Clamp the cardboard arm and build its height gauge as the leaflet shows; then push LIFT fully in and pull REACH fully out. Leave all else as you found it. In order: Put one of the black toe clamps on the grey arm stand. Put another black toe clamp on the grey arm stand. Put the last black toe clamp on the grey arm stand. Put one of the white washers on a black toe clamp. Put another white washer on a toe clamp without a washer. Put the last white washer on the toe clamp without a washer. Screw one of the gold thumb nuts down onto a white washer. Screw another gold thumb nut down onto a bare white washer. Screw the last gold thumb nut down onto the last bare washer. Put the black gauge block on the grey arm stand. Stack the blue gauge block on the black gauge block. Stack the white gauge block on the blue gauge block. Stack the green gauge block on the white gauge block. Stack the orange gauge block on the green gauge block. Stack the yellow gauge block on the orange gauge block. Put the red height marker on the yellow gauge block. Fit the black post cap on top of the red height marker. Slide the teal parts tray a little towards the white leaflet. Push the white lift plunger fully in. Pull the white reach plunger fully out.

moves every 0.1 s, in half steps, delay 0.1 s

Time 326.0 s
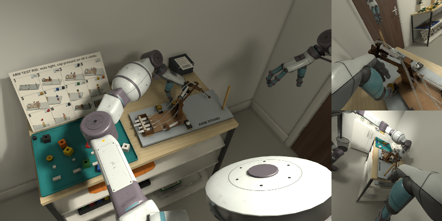C548 R650695476500600500400500500119t521486652i530630654m506630655e691638370 L520726481504598483402501480026t522465653i533418654m509419654e444681389

L449476481503500499500t499507500i500494500m500494500e454484475
L422480468503502499500e436492461
L409486458502504501500e429494451
L404490456502504501500e429500447
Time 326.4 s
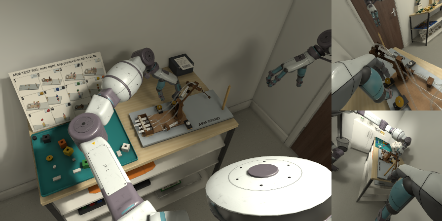C548 R650695476500600500400500500119t521486652i530630654m506630655e691638371 L508721476504599485402501481039t521472653i533412654m509412654e436678384

L404492456502502501500e432502446
L404494456502502501500e432500439
L402496453502504501500e437498442
L403498451502504501500e442500441
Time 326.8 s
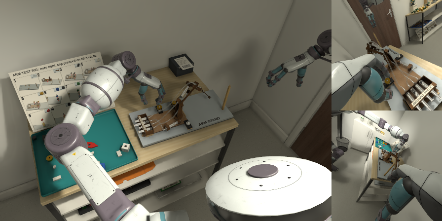C548 R650695476500600500400500500119t521486652i530630654m506630655e691638370 L487720466503599488401501483039t521472653i533412654m509412654e420678371

L405498452502504501500e446500441
L405500452e451500441
L405500452502502501500e453498442
L405500452502504501500
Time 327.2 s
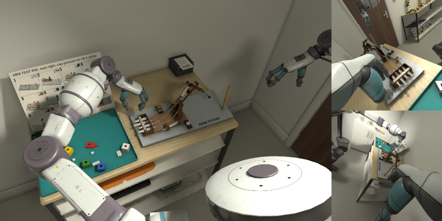C548 R650695476500600500400500500119t521486652i530630654m506630655e691638370 L466720456502599490401501486039t521472653i533412654m509412654e408678358

L406500450502504501500
L408500451502502501500
L407502448502502501500e464494440
L407504447502504501500
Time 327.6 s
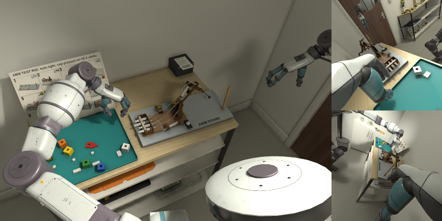C548 R650695476500600500400500500119t521486652i530630654m506630655e691638370 L445720445502600493401501488039t521472653i533412654m509412654e398679344

L409504447502504501500
L409506447502504501500
L410506446502502501500e475496440
L411506444502502501500e477492441
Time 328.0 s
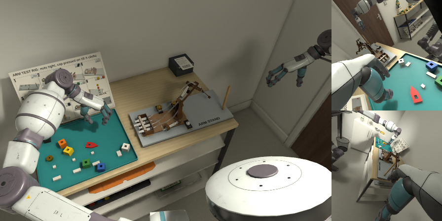C548 R650695476500600500400500500119t521486652i530630654m506630655e691638370 L425721433502600495400501490039t521472653i533412654m509412654e391679330

L411508442502504501500e481498442
L411510442502504501500e482498443
L413510443502502501500
L417512440502502501500
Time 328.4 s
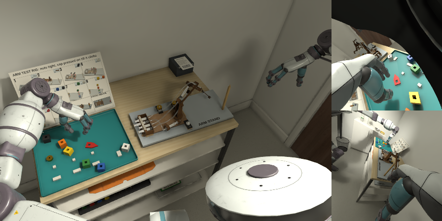C548 R650695475500600500400500500119t521486652i530630654m506630655e691638370 L405723421501600498400501493039t521472653i533412654m509412654e386678317

L420512441504502502500
L430512445501502503500
L441510450501502503500
L452512459502502501500
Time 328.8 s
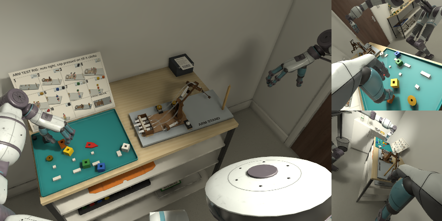C548 R650695475500600500400500500119t521486652i530630654m506630655e691639370 L389725408501600500400501494039t521472653i533412654m509412654e384678305

L461512464
L468508472500502500500
L477506477
L483506484
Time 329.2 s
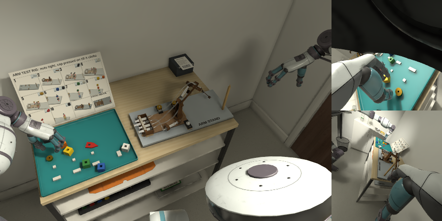C548 R650695476500600500400500500119t521486652i530630654m506630655e691639370 L381728401501600501400501495039t521472653i533412654m509412654e383678298

L487504488
L492502492
hold
hold
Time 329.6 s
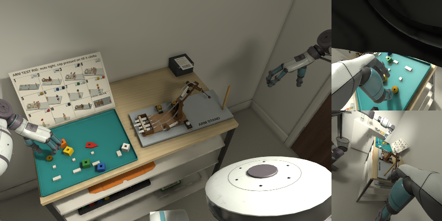C548 R650695476500600500400500500119t521486652i530630654m506630655e691639370 L378728399501600501400501495039t521472653i533412654m509412654e382678296

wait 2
L498516499
L496532498502502501500
L496542500
L498542499500500500500
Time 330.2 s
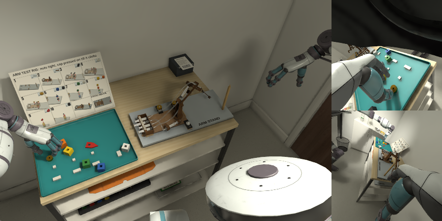C548 R650695476500600500400500500119t521486652i530630654m506630655e691639370 L378732399500600502400501496039t521472653i533412654m509412654e382678296

L500538500
L500532500
L500522500e500496500
L500514500
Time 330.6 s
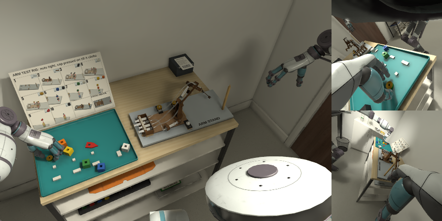C548 R650695476500600500400500500119t521486652i530630654m506630655e691639370 L377740399501600501400501496039t521472653i533412654m509412654e382680297

L500506500
L501504498
hold
Lt500499500i500501500m500501500
